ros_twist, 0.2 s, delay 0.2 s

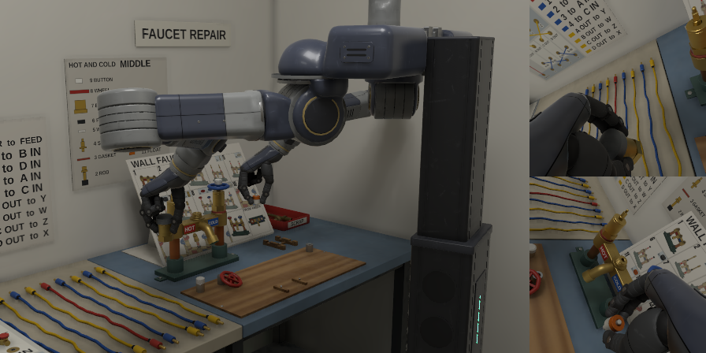R 414 -159 1002, 0 0 -100, 89 45 0, 12, tips 15 31 125, 24 59 125, 7 58 125, -10 41 59, -21 41 54. L 444 161 1006, 0 0 -100, -99 -13 0, 22, tips 15 -28 124, 24 -65 125, 6 -65 126, -10 -43 56, -22 -42 51. Base. Camera -394 1158 1380, 50 -84 -20, -86 -51 0

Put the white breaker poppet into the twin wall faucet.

right_twist: {linear: {x: 0.162, y: 0.125, z: 0.033}, angular: {x: -0.01, y: 0.01, z: 0.38}}
right_gripper: {position: 0.000}
right_thumb: {thumb_x: 0.000, thumb_y: 0.000, thumb_z: 0.000}
right_index: {index_x: 0.000, index_y: 0.000, index_z: 0.000}
right_middle: {middle_x: 0.000, middle_y: 0.000, middle_z: 0.000}
right_ring: {ring_x: 0.000, ring_y: 0.003, ring_z: -0.005}
right_little: {little_x: -0.002, little_y: 0.004, little_z: -0.007}
left_twist: {linear: {x: 0.000, y: 0.002, z: 0.000}, angular: {x: 0.00, y: 0.00, z: 0.00}}
left_gripper: {position: 0.007}
left_thumb: {thumb_x: 0.000, thumb_y: 0.000, thumb_z: 0.000}
left_index: {index_x: 0.000, index_y: 0.000, index_z: 0.000}
left_middle: {middle_x: 0.000, middle_y: 0.000, middle_z: 0.000}
left_ring: {ring_x: 0.000, ring_y: 0.000, ring_z: 0.000}
left_little: {little_x: 0.000, little_y: 0.000, little_z: 0.000}
cmd_vel: {linear: {x: 0.000, y: 0.000}, angular: {z: 0.00}}
